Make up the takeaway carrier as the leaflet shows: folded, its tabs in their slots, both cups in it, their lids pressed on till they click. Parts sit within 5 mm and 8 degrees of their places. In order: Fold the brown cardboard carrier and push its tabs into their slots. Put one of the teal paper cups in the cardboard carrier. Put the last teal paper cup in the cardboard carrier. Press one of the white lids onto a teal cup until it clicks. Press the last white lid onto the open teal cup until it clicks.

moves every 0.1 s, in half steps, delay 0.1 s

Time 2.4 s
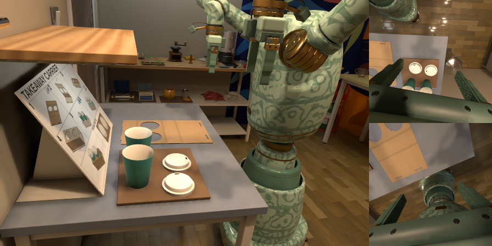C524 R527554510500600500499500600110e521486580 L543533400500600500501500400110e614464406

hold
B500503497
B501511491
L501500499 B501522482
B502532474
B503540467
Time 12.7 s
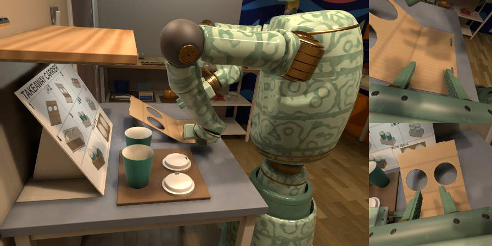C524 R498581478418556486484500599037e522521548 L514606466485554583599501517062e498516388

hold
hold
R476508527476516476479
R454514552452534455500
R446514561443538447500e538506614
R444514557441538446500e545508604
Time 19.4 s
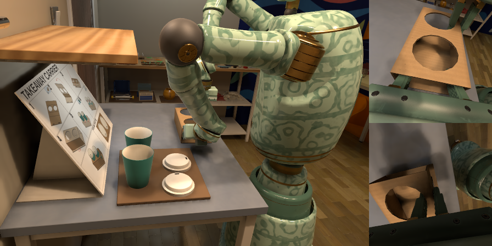C524 R521601494500600500599500515015e533483526 L514606466485554583599501517062e498516389

R496512499
hold
hold
R496504499500502500518 L500512494491500498493e500498500
R496494499 L499498492e508490485
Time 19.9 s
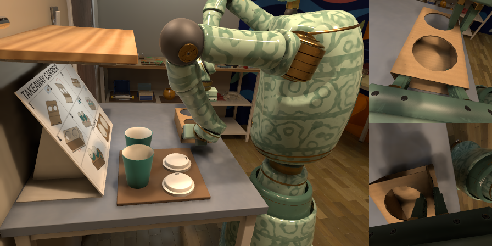C524 R521602494500600500599500515015e532483526 L514606466485555582599501517059e498516389

R499464499500500500500 L503482473e518472468
R500432500 L510462453e535456445
R490426499 L512454441e550450432
R473438500 L506458436500500500500
R441458501 L491462431501500499500e573450423
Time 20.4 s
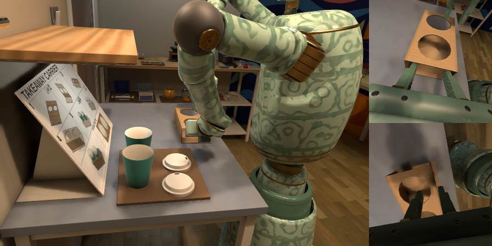C524 R518589494500600500599500514033e536477532 L515598455485557581598501517055e505507376

R412476500 L481464425e572442443
R398484501 L472466420e553430480
R405486502 L474468424
R439494502 L483480450
hold
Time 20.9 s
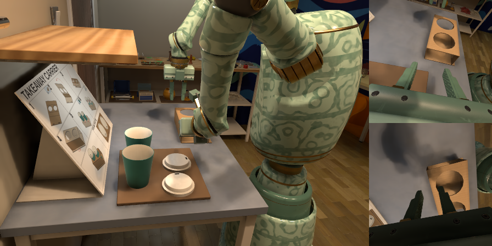C524 R495582494501600500599499514033e532483539 L510589435486557581598500517055e521490366

hold
hold
hold
R500500500
B499501501
B497506503
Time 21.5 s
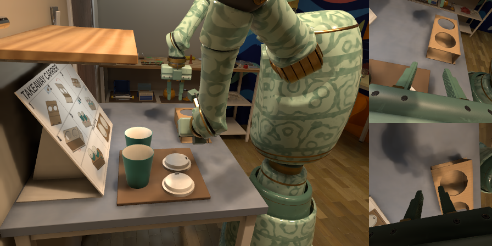C524 R494583494500600500599500514033e531485539 L509589434486557581598500517055e521488367

L501498499 B494513507
B492520511
B489526514
B486531517
B483535519
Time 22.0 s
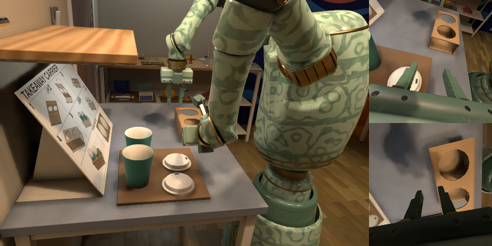C524 R495583480500600500598500518033e531485528 L512588420483557580598500521055e526488356

B482538521
B481540523
B481542524
B481542523
B481540522
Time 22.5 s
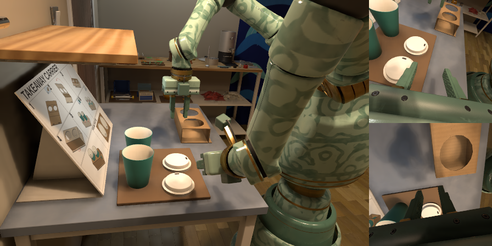C524 R500583447500600500597500526033e531485499 L522588388476557578596500529055e541488326

B482538521
B484534519
B486530517
R500500503 B489525514
B491519511
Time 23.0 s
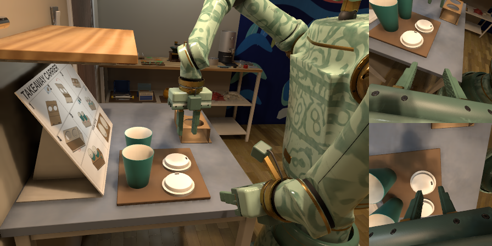C524 R506583420500600501595500532033e534485472 L532588364471557577593500536055e556488301

B494512507
hold
hold
hold
hold
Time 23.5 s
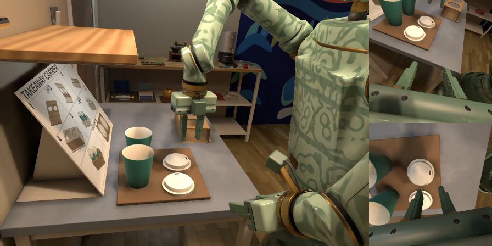C524 R508583412500600500594500535033e535485464 L536588356469557576593500538055e561488293

hold
hold
hold
R471490506509476505540e489518506
R440480508516454509540e478540510
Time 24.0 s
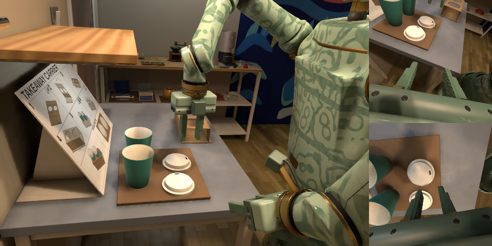C524 R508583412500600501593500537033e535485464 L536588356469557576593500538055e561488293

R424478510519446512540e480540504
R423480512519444514523e487530497
R423480509517444517500
R423486509515444519500
R418490508513444522500
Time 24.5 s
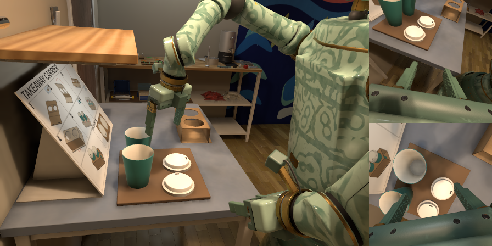C524 R487577415483598514563500578096e531494464 L536588356469557576593500538055e561488293

R424494508510448519500
R454496504505468512500
hold
hold
hold
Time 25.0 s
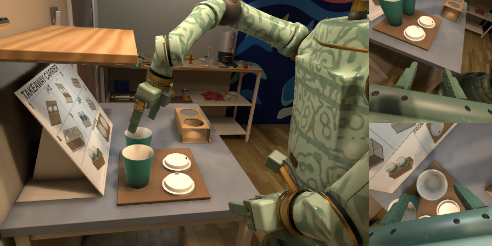C524 R474576417469594513537500593096e529498466 L536588356469557576593500538055e561488293

hold
hold
R503498500
R504496501
hold
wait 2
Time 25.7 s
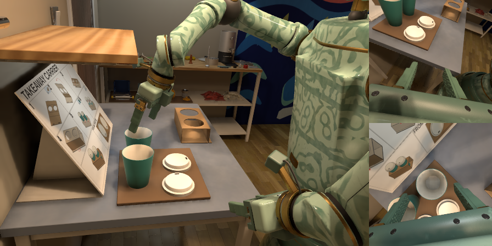C524 R475576417469594512537500593096e529498466 L536588356469557576593500538055e561488293

R503498500501500501500
R504498501
hold
R501500501
hold
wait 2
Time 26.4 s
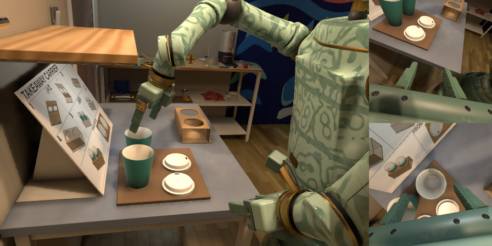C524 R475576417468594513537500593096e529497466 L536588356469557576593500538055e561488293

R500500500
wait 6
R501500499497500500500
hold
R501500501500500500500
hold
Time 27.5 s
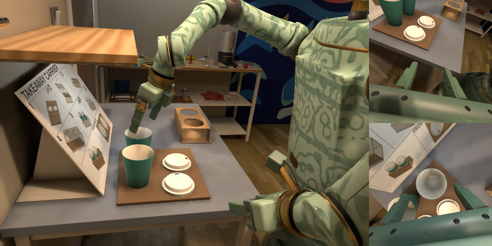C524 R475576417468594512537501593096e529498467 L536588356469557576593500538055e561488293

R500498500
hold
hold
hold
R501498501
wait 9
R501498499
hold
hold
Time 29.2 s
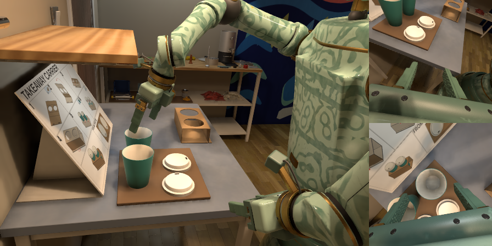C524 R475576417468594512537500593096e529497466 L536588356469557576593500538055e561488293

hold
R501500501501500499500
hold
hold
hold
R508500488499524501500
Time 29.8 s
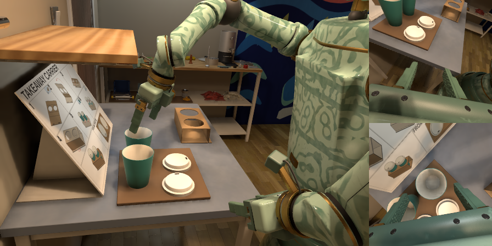C524 R475576417469594513537499593096e529498466 L536588356469557576593500538055e561488293

R513502477499542501500
R510500480501532501500
hold
hold
hold
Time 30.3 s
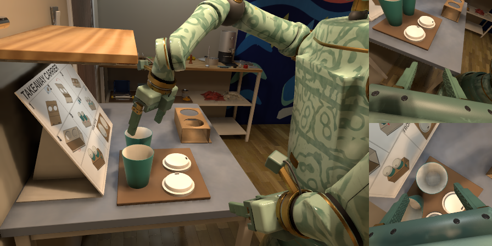C524 R477576413472594520556500583096e530498458 L536588356469557576593500538055e561488293

R489524504e486536509
R478548507e481560510
R478552510
R486536507
R496522502
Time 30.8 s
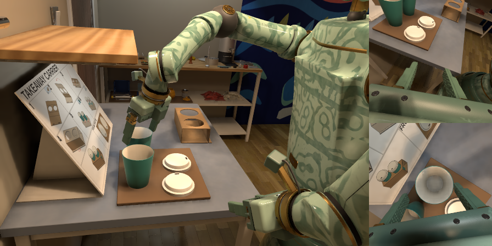C524 R473584415472594520556499583096e527507459 L536588356469557576593500538055e561488293

R496518502
R497506503
hold
hold
R501498499500500500479
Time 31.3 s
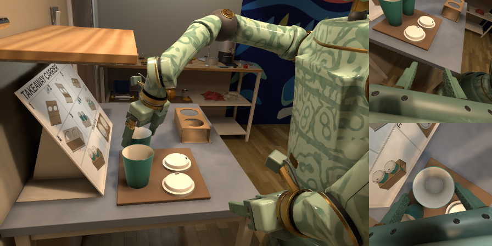C524 R472588416471594520556500583096e527509459 L536588356469557576593500538055e561488293

hold
hold
hold
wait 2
R508472521
R520448544
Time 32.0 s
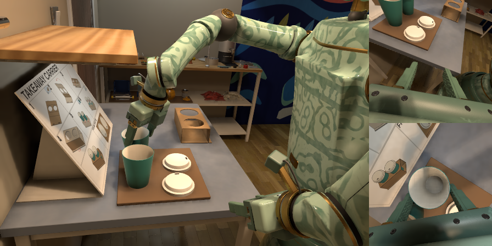C524 R472588415472594520556499583076e527509459 L536588356469557576593500538055e561488293

R530446569
R538456587
R543466597
R544472601
R546474599
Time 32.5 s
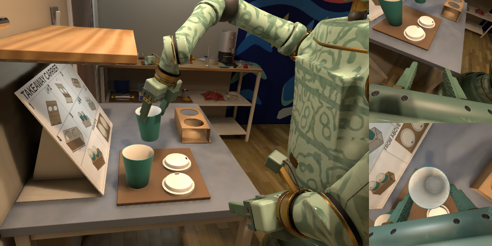C524 R480576434471594519555500583076e530495480 L536588356469557576593500538055e561488293

R546474599
R546478599
R544478601
R546482599e554504601
R547486601e559520603
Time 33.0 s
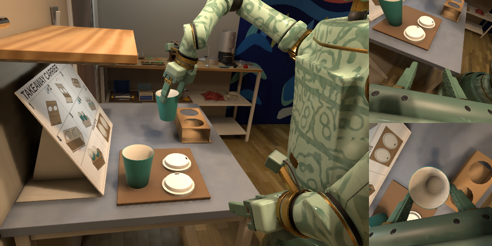C524 R492570460471594519555501583076e542487507 L536588356469557576593500538055e561488293

R549494602e566538606
R547502601e571546598
R546520599e572564590
R542530588e570562575
R527522554e545538543
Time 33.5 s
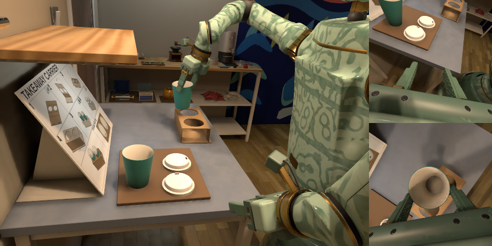C524 R505570487471594519555500583076e560498534 L536588356469557576593500538055e561488293

hold
hold
hold
R500532506
R500564506e490544505 Le500502500
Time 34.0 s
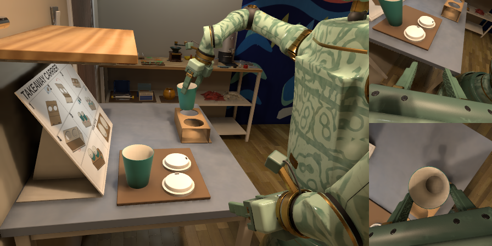C524 R508573493472594519556500583076e566503539 L536588356469557576593500538055e561488293

R500574503
R500568503
R501542499
R501514499
hold
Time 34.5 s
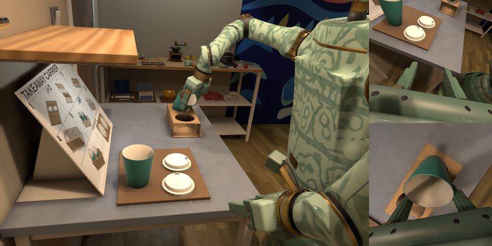C524 R508589494472594520556499583075e562512539 L536588356469557576593500538055e561488293

hold
hold
R500498500500500500512
hold
hold
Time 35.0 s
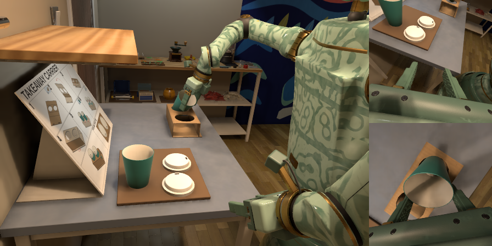C524 R508589494472594520556500583080e562513539 L536588356469557576593500538055e561488293

hold
R501496501504502501500
R498488506517508502500
R494482510527514505500
R491478510530516505500e455482463
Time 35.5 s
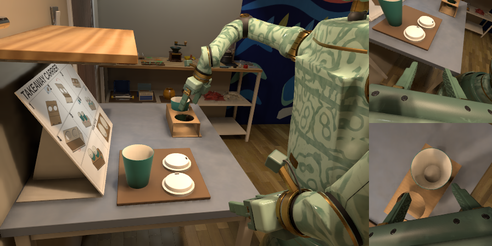C524 R508588495472592525558495581087e560511538 L536588356469557576593500538055e561488293

R493482507523512504500e467498474
R496490504511506502500e484498485
Re496498496
hold
hold
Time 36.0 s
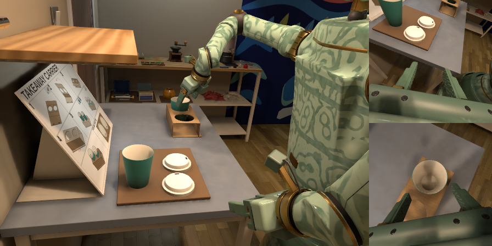C524 R506584497472586543565485574087e553509532 L536588356469557576593500538055e561488293

R494482452497484500509
R487466406496468499500
R477468384494460498500
R470482383491458498500
R466492382491458498500
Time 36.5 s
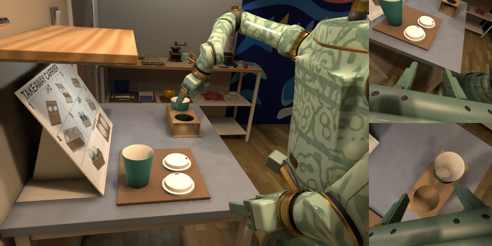C524 R503579480465587534549486586096e546506525 L536588356469557576593500538055e561488293

R466494379493458496500
R467494377493458496500
R467494377493458496500
R467494380493458496500
R467494380491458495500
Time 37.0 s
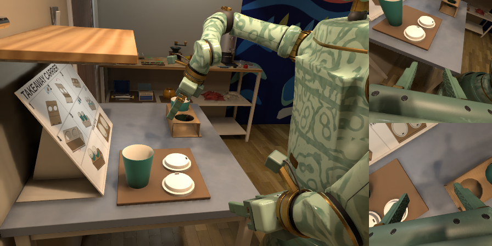C524 R493578448459590514512491599096e534508507 L536588356469557576593500538055e561488293

R468494379493458493500
R470494380494458495500
R468494379494456495500
R469496382494456495500
R470500380494458495500
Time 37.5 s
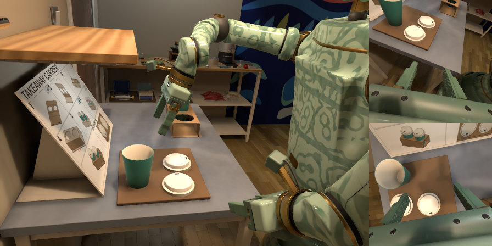C524 R484576415464593494473496596096e526515486 L536588356469557576593500538055e561488293

R473502388496462496500
R483502429497474497500
hold
hold
hold
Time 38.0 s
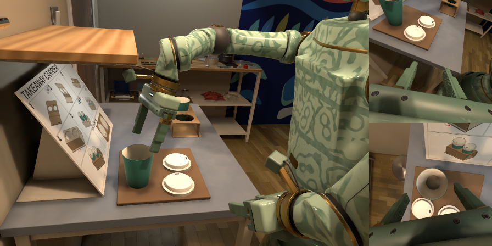C524 R479577393472594483448500586096e525521468 L536588356469557576593500538055e561488293

R499500499
hold
R494514498
R484542494
R480554490
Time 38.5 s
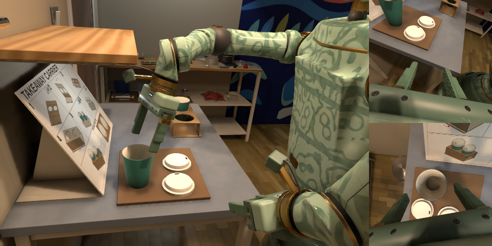C524 R478578393471594483448500586096e525522468 L536588356469557576593500538055e561488293

R483546493
R490530494
R497516497
R499506499
R500502500499500501500
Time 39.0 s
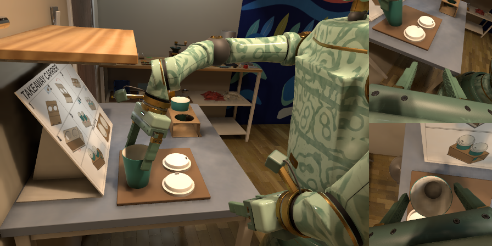C524 R474589391472594483448500586096e525529463 L536588356469557576593500538055e561488293

hold
hold
R500498500500500500479
hold
hold
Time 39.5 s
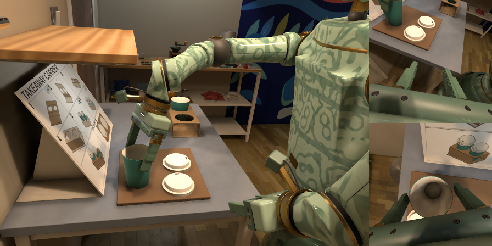C524 R474589391471594482448500586088e525529463 L536588356469557576593500538055e561488293

hold
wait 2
R509472524500498500500
R519446548500494500500
R526442576500490500500
R531454594500486500500e504466607
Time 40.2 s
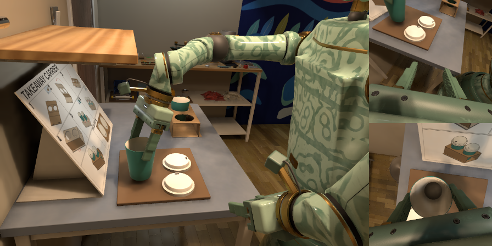C524 R475585394471594482447500585077e525526470 L536589356469557576593500538055e561488293

R536466604500486500500
R538474608501486499500
R538478608501484499500
R538480611501484499500
R538480611501484499500
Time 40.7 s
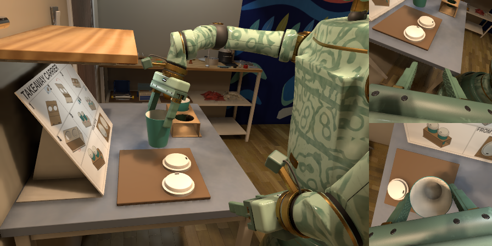C524 R485575423473594478436500577077e530520501 L536588356469557576593500538055e561488293

R538480608500484500500
R538480608500486500500
R539484609501486499500
R538486608501484499500
R538492611501484499500
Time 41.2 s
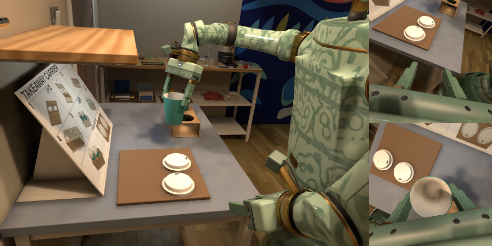C524 R496570452477594474426500567077e546521527 L536588356469557576593500538055e561488293

R536510607500486500500
R533526596500488500500
R522520560501492499500
R507506519
hold
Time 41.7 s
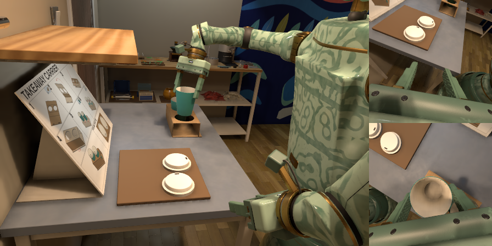C524 R504572477480594472418500558077e567524543 L536588356469557576593500538055e561488293

R500500500500500500500
hold
hold
R500530500
R499562501
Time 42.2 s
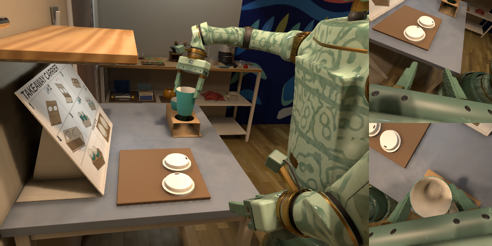C524 R504573478480594472418500557077e567524543 L536588356469557576593500538055e561488293

R499572501
R501566501
R503548500
R503528500
R500512500
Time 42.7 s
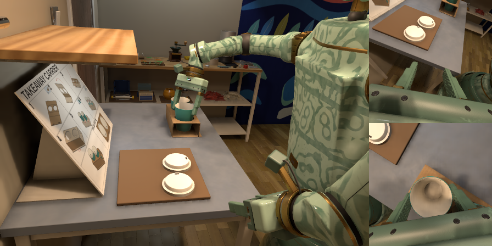C524 R504589478481594472418500557077e567530542 L536588356469557576593500538055e561488293

hold
hold
R500500500500500500511
hold
hold
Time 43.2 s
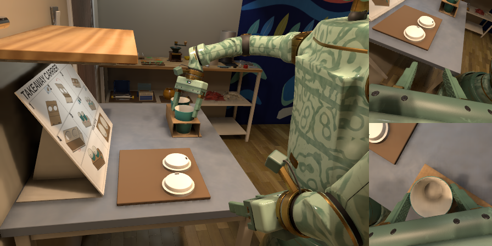C524 R504591478481594472418500557088e567531542 L536588356469557576593500538055e561488293

hold
R504482504
R509450508
R509438490504500498495e491468498
R503452452508500494500
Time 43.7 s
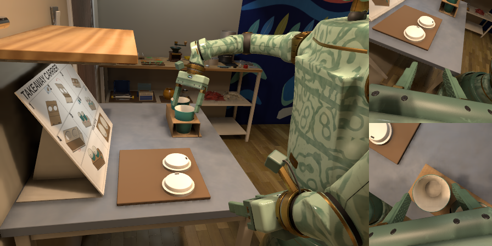C524 R505584478481594472418500557086e568529543 L536588356469557576593500538055e561488293

R495476421512500492500
R493502406512500492500
R493518403512500492500
R495528400514500491500
R497530401514500491500
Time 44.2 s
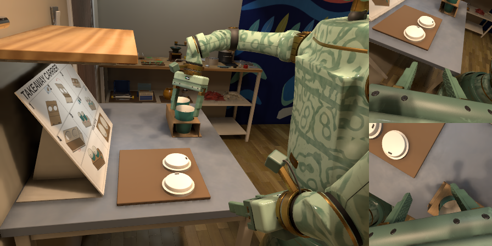C524 R504582458487597482418500557083e549525530 L536588356469557576593500538055e561488293

R495532403511500491500
R495532403511500491500
R495534403512500492500
R494534404511500494500
R495534403511500494500
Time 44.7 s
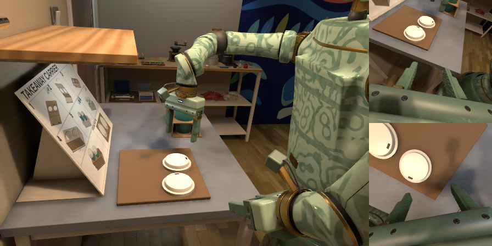C524 R502592429497600495418500557083e530526501 L536588356469557576593500538055e561488293

R498526426508500494500
R501512466
R500502494
hold
hold
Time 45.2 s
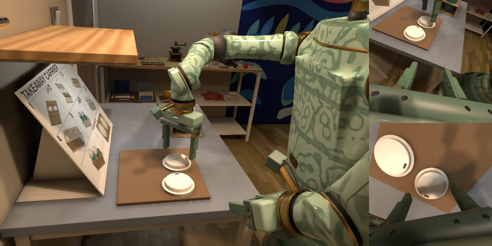C524 R501597416500600500418500558083e525528483 L536588356469557576593500538055e561488293

hold
R499520501
R496538502
R497536500
R499524499
